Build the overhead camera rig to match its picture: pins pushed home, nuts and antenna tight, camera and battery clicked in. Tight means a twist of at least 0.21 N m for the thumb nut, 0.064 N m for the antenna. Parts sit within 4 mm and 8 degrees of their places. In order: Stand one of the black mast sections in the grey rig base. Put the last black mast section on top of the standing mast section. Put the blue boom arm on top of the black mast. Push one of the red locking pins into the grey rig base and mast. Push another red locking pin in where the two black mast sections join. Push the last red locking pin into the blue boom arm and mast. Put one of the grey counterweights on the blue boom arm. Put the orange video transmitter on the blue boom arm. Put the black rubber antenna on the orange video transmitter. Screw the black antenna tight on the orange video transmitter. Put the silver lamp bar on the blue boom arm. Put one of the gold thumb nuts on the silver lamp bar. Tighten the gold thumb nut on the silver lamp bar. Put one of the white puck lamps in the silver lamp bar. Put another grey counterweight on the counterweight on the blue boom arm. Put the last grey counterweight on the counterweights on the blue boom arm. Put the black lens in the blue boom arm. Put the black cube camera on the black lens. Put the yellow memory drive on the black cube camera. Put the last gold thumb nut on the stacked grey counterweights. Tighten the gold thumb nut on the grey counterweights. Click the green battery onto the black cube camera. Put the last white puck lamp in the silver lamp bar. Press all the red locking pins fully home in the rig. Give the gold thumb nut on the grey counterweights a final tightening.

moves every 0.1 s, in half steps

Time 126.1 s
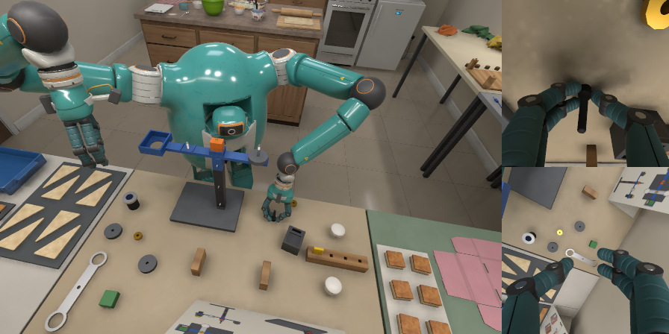C546 R419595342507598481534479408030t500476645i512523646m488523647e356572383 L527696368491597476595500468012t500516646i512487646m488487647e583591406

Lm500505500
Lm500506500
hold
Lt500498499i500499501m500501499
Lt500493498i500502500m500502498
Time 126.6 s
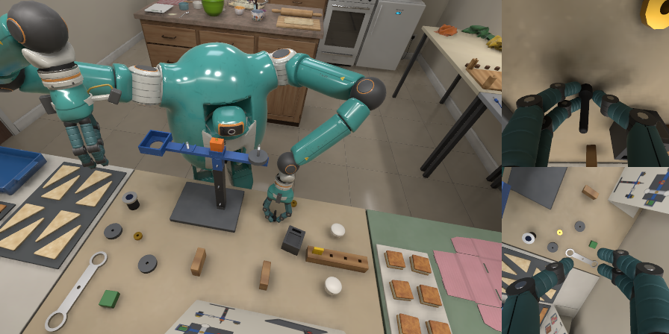C546 R419595342507598481534479408030t500476645i512523646m488523647e356572383 L527697368491597475595500468011t500517646i512486646m488492647e583591406

Lt500489496i500505499m500505497
L504504502t500489496i500506498m500507497
L504482502m500507497
L504454505500498500500i500507498m500507497e501456512
L498428511502488503500t500496499m500503499
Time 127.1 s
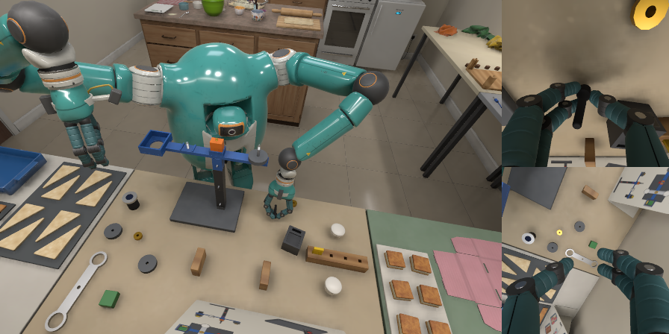C546 R419595342507598480534479408030t500476645i512523646m488523647e356572383 L527690369491597475595501470006t500513645i512486646m488494646e583587407

L495418526507476502500
L492410546511462504500t500495498
L489402558512450506500t500493497i500508497m500504498
L487396567514442505500t500492496e502426543
L487394570515440504500i500509497m500505498e497422547
